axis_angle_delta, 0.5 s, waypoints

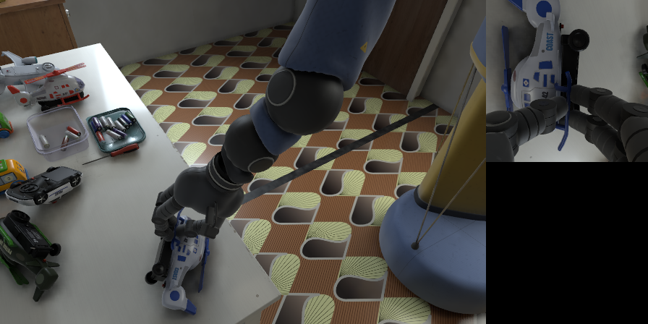R 657 -913 845, 4 -49 -87, 17 -85 49, 0, tips 0 -10 176, 15 11 178, -15 11 178. Camera 981 -727 1378, -69 -14 -71, -22 98 2

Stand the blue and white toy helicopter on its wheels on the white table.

position: 0.0 0.0 0.1; rotation: 0.26 -0.88 -0.39 0.1; gripper: 1.4; thumb: 0.0 -1.0 0.0; index: 0.0 1.0 0.0; middle: 0.0 1.0 0.0
